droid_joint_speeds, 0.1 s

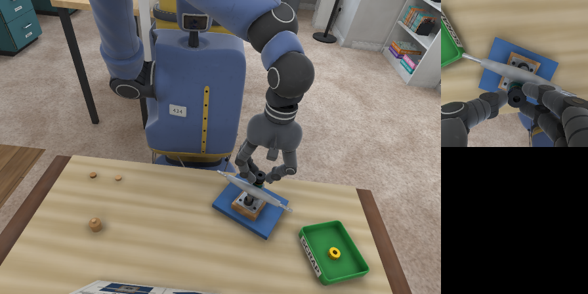R joints 158 -2 -124 101 -35 61 -52, 572 198 135, -2 0 -100, -26 -96 0, 17, tips 0 -20 176, 15 20 177, -15 18 178. Torso joints 225. Camera 1000 58 625, -72 6 -69, 0 100 8

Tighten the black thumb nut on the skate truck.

[-0.18, 0.06, 0.19, -0.05, -0.42, -0.07, 1.71, 0.98, 0.000, 0.000, 0.000, 0.000, 0.000, 0.000, 0.000, 0.000, 0.000, 0.011]
